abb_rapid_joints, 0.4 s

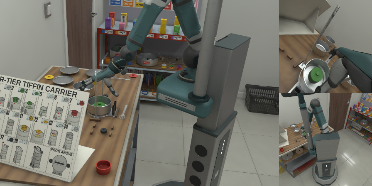R joints -44 16 140 -16 10, 360 320 996, -3 13 -99, 81 58 5, 96, tips 15 -34 109, 21 125 110, 4 129 109. Torso joints 701. Base. Camera -460 1215 1620, 50 -74 -45, -81 -58 6
MoveAbsJ [-44.1,15.6,139.6,-15.6,10.5], vmax, fine, tool0;
g_MoveTo 96.0;
Set_thumb [14.8,-33.9,108.8];
Set_index [20.7,125.0,109.5];
Set_middle [3.9,128.6,109.1];
Set_torso [700.6];
Set_base [0.0,0.0,0.0];

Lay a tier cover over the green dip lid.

MoveAbsJ [-44.4,10.8,137.1,-5.2,5.5], vmax, fine, tool0;
Set_thumb [14.9,-24.2,116.7];
Set_index [20.9,116.4,118.2];
Set_middle [3.9,116.9,119.2];
